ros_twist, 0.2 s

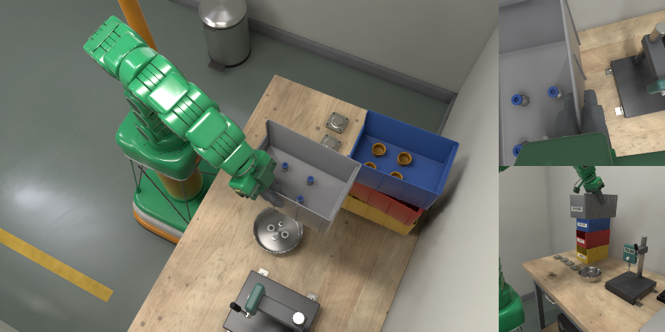R 597 -211 1363, 60 -2 -80, -6 -100 -1, 7. Camera 786 -539 2417, -24 32 -91, 89 46 -8

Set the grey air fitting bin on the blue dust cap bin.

twist: {linear: {x: 0.153, y: 0.135, z: 0.104}, angular: {x: 0.01, y: 0.00, z: -0.05}}
gripper: {position: 0.000}
